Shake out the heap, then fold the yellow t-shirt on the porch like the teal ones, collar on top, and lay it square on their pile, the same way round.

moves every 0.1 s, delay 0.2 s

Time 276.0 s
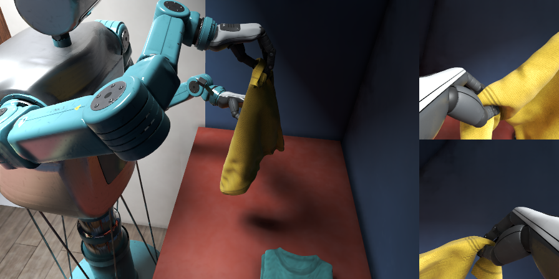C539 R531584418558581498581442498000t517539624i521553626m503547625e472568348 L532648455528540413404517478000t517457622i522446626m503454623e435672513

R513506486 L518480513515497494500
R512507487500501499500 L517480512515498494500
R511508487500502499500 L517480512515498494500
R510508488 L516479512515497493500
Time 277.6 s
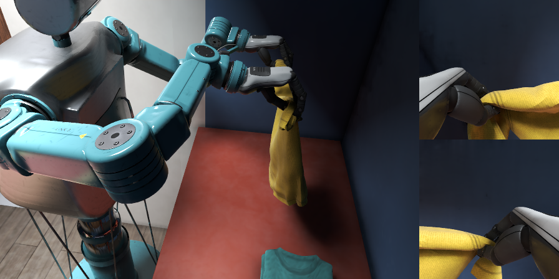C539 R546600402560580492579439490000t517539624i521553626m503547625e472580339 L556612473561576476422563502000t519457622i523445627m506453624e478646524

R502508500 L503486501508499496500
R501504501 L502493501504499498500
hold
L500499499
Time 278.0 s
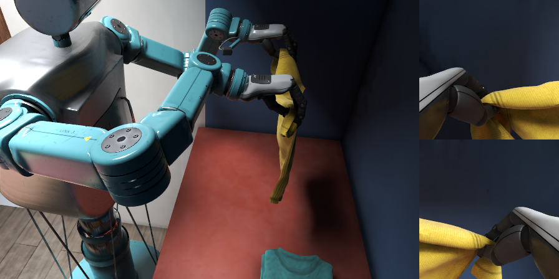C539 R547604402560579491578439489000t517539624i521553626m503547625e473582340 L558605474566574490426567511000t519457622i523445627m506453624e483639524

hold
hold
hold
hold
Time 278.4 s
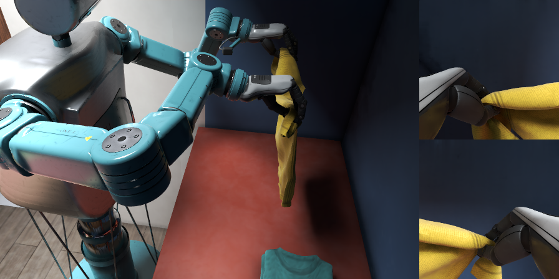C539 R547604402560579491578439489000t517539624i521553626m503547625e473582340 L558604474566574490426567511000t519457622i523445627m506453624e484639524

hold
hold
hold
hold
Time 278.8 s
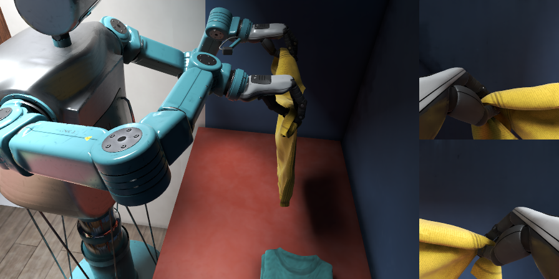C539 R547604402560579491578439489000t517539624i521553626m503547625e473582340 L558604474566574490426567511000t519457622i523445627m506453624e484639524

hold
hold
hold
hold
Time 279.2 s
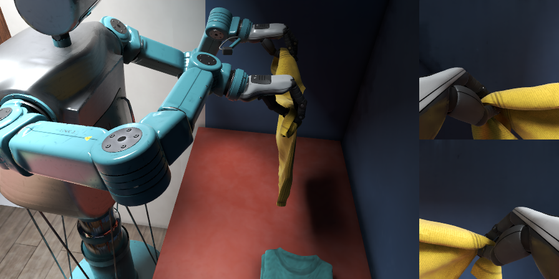C539 R547604402560579491578439489000t517539624i521553626m503547625e473582340 L558604474566574490426567511000t519457622i523445627m506453624e484639524

hold
hold
hold
hold
hold
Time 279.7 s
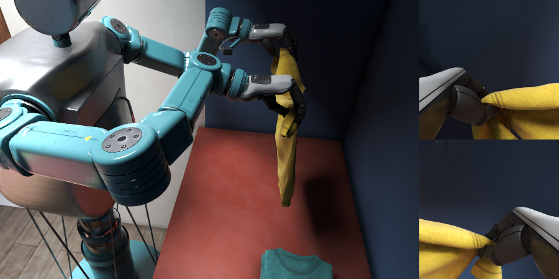C539 R547604402560579491578439489000t517539624i521553626m503547625e473582340 L558604474566574490426567511000t519457622i523445627m506453624e484639524

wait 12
L500501500
R500501500
Re500500500 Le497497502
Re500498500 Le495496503
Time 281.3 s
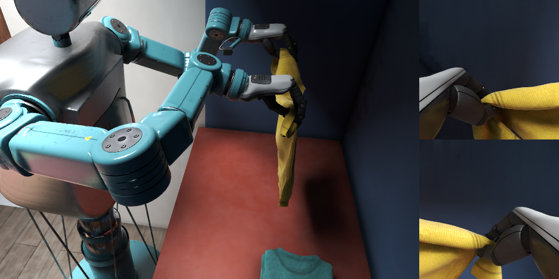C539 R547604402560579491578439489000t517539624i521553626m503547625e473582340 L558605474566574490426567511000t519457623i523445627m506453624e484639524

Re500496501 Le494496502
Re500496501 Le493496502
Re499495501 Le492495502
Re499494501 L500501500e491494502
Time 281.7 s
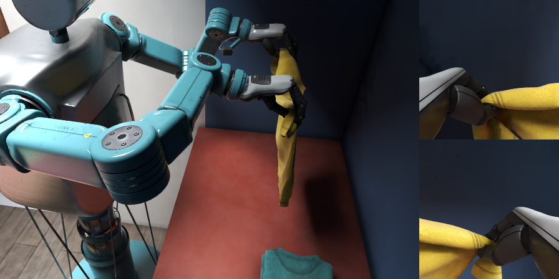C539 R547604402560579491578439489000t517539624i521553626m503547625e473581340 L558604474566574490426567511000t519457623i523445627m506453624e482638525

R500501500e499493501 Le490494502
Re499492501 Le489492502
Re499492501 Le488491502
Re499491501 Le487490502
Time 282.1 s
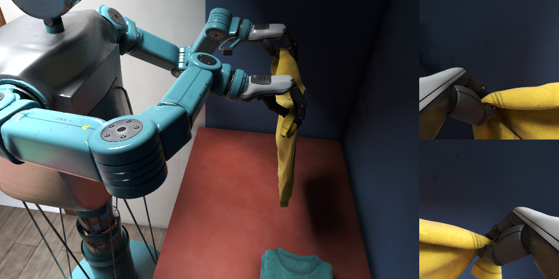C539 R547604402560579491578439489000t517539624i521553626m503547625e473579340 L558605474566574490426567511000t519457623i523445627m506453624e478635525

Re499490502 L500501500e487490502
Re499490502 Le487489502
Re499490502 Le487488502
Re499483503 Le487488501
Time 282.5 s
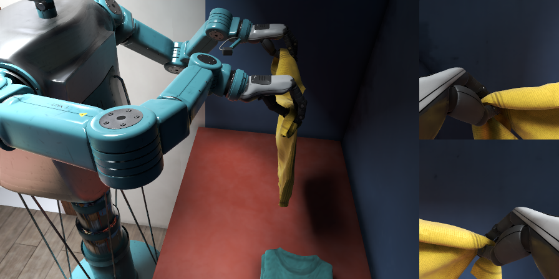C539 R547604403561579491578439489000t517539624i521553626m503547625e472575341 L558605474566574490426567511000t519457623i523445627m506453624e473631526

Re499474506 Le487488501
Re500467509 Le488488500
Re501465511 Le488488500
Re501465513 Le488487500
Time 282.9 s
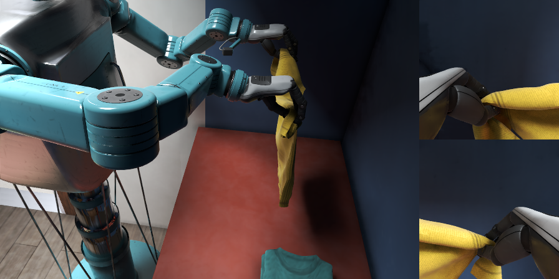C539 R547605402561579491578439489000t517539624i521553626m503547625e472567342 L558605474566574490426567511000t519457623i523445627m506453624e468626527

Re502465515 Le488486500
Re502468516 Lt501467481e489486499
Re503471517 Le489486499
Re503473518 Le489486499
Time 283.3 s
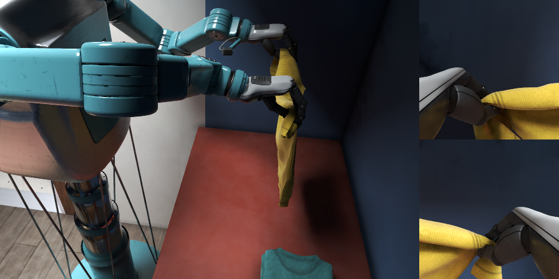C539 R547605402561579491578439489000t517539624i521553626m503547625e472553348 L558605474566574490426567511000t519457623i523445627m506453624e463620527

Re503475518 Lm500511493e490486498
Re503477518 Le490486498
Re503479518 Le491485498
Re503481517 Li495532483e491485497
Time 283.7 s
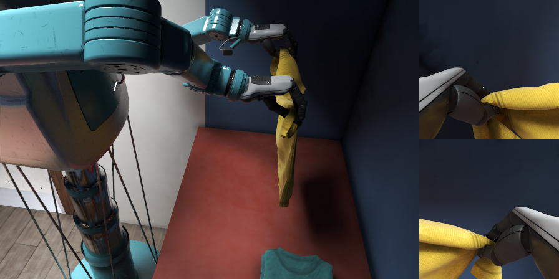C539 R547605402561579491578439489000t517539624i521553626m503547625e473541355 L558605474566574490426567511000t519457623i522445627m504454624e458614526

R499500500e503484516 L500499500m502509495e491486496
Re503486515 Le491486496
Re503488514 Lt502466481e492485496
R500499500e503490512 L500500500e493487497
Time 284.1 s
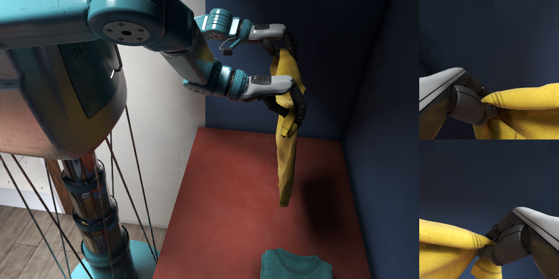C539 R547605402561579491578439489000t517539624i521553626m503547625e475532362 L558605474566574490426567511000t519457623i522445627m504456623e454608525

Re502492510 Le495490497
Re501494509 Li495533483e496493498
Re501494507 Le497494498
R500499500
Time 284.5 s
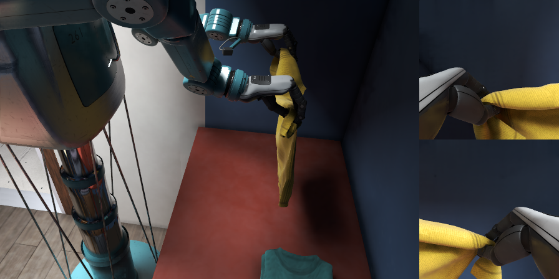C539 R547605402561579491578439489000t517539624i521553626m503547625e476528367 L558605474566574490426567511000t519457623i522445627m504457623e451603523

Re501497504 Le498495499
L500499500
hold
hold
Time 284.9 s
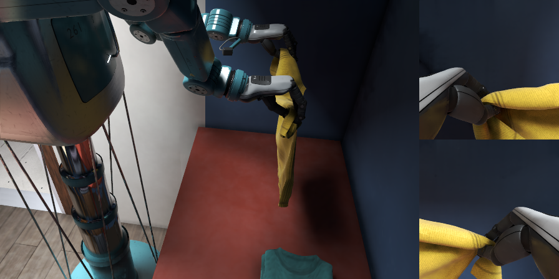C539 R547604402561579491578439489000t517539624i521553626m503547625e476526369 L558604474566574490426567511000t519457623i522445627m504457623e450601523

hold
hold
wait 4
B495498500
B484494500
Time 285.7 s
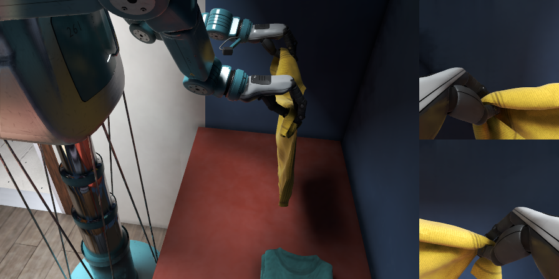C539 R547604402560579491578439489000t517539624i521553626m503547625e476526369 L558604474566574490426567511000t519457623i522445627m504457623e450600523

B470488499
R495497499500500499500 B459483499
B452481499
B452481499
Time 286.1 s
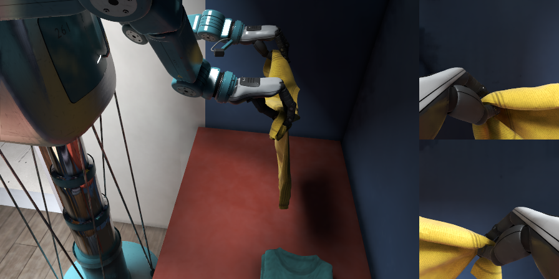C539 R539605400560579491579439488000t517539624i521553626m503547625e469526367 L549605472566575490426567511000t519457623i522445627m504458623e443600521

B458483499
B468487500
B482493500
hold
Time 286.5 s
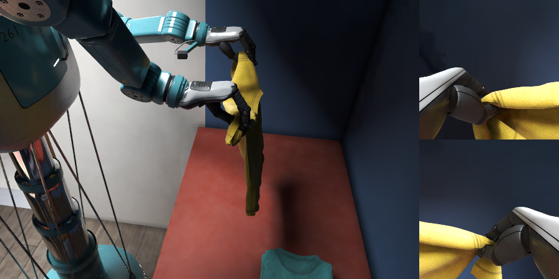C539 R516604394561579491578438488000t517539624i521553626m503547625e447526362 L526604466566574490427567511000t519457623i522445627m504458623e422600516

hold
hold
hold
hold
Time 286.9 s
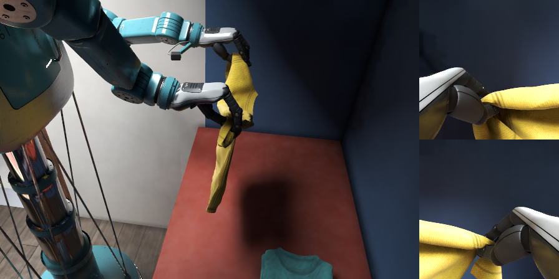C539 R514604394561579491578439488000t517539624i521553626m503547625e442526361 L525605465566574490426567511000t519457623i522445627m504458623e417600515

hold
hold
hold
hold
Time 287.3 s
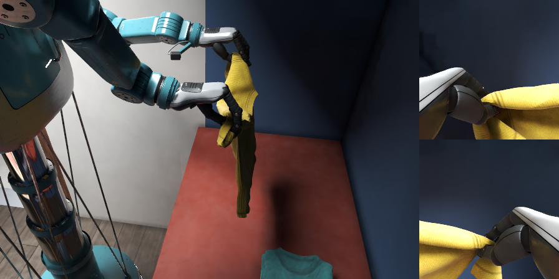C539 R514604394561579491578439488000t517539624i521553626m503547625e443526361 L524604465566574490427567511000t519457623i522445627m504458623e417600515

R499500503500500502500 L499499503500500503500
R498500507501500505500e500500498 L499500507501500506500
R499500511501500509500e499500492 L500500512502500510500
R500501513502500511500e499501491 L500501514502500513500
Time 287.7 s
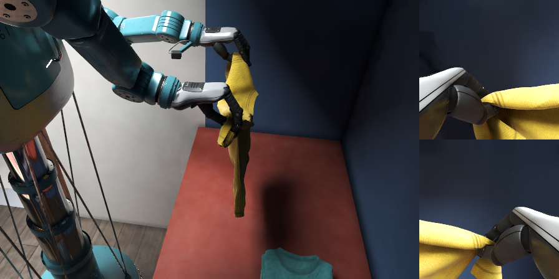C539 R514604395559580491579440488000t517539624i521553626m503547625e443526361 L524604466564576490425565511000t519457623i522445627m504458623e417600515

R500501514502500512500e500504494 L499501515502500514500
R499501515502500512500e500504496 L498501515502500514500
R498501515502500512500e500505497 L498501516502500514500
R499501515502500512500e501506500 L499500516502500514500
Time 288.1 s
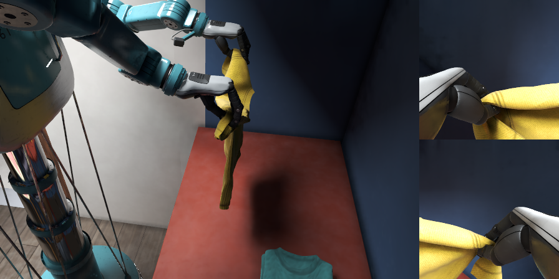C539 R513605400547588493587452487000t517539624i521553626m503547625e442526359 L524605471551585492415552513000t519457623i522444627m504458623e422593522

R499502516502499512500e501508500 L500501516503500514500
R499501515502499511500e501510500 L500501515502500514500
R499501512502500509500e501510501 L499501513502500512500
R499500508501500507500e501505503 L499500509501500508500
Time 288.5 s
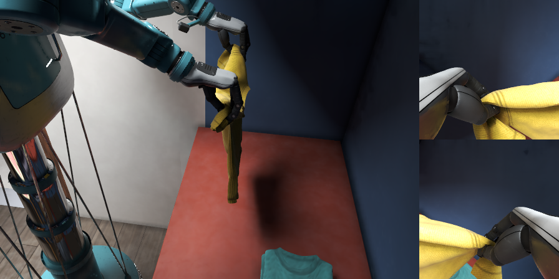C539 R512606407529596496595471486000t517539624i521553626m503547625e443529358 L522606479530595496406531514000t519456623i522445627m504458623e427586527

R499500505e500502501 L499499505501500504500
L500500502
hold
hold
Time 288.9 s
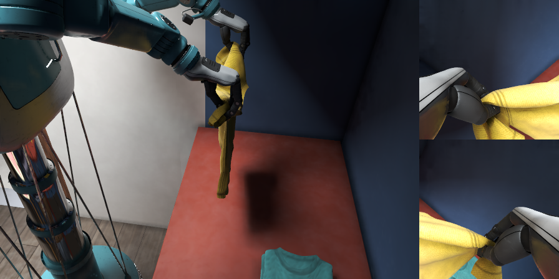C539 R511606411521598497597479486000t517539624i521553626m503546625e443532359 L521606482520598497403521515000t519456623i522445627m504458623e430583528

hold
hold
hold
hold
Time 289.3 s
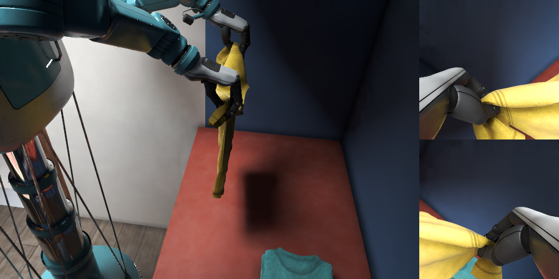C539 R511607411521598497597479486000t517539624i521553626m503546625e443532359 L522607482520598497403521514000t519456623i522445627m504458623e430583528

hold
hold
hold
hold
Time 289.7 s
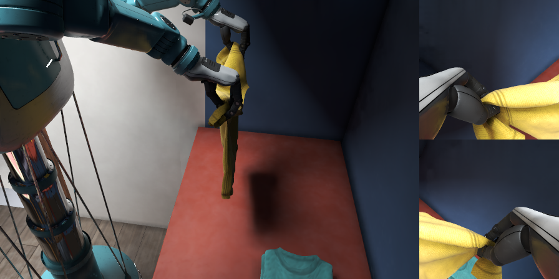C539 R511606410521598497597479486000t517539624i521553626m503546625e443532359 L522607482521598497403521514000t519456623i522445627m504458623e430583528

hold
hold
hold
hold
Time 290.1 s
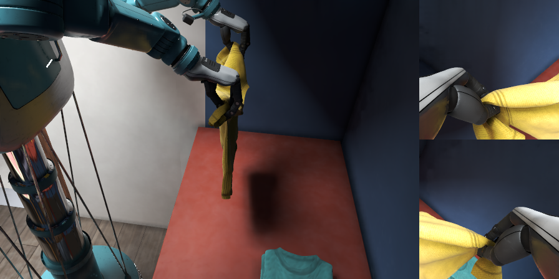C539 R511606410521598497597479486000t517539624i521553626m503546625e443532359 L522607482521598497403521514000t519456623i522445627m504458623e430583528

hold
hold
hold
hold
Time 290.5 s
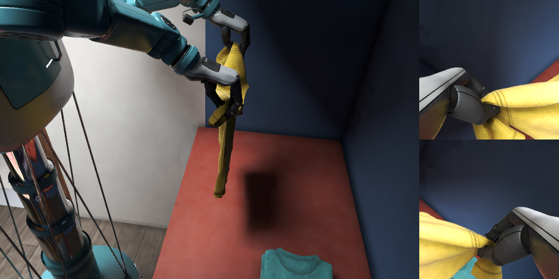C539 R511606410521598497597479486000t517539624i521553626m503546625e443532359 L522607482521598497403521514000t519456623i522445627m504458623e430583528

hold
hold
hold
hold
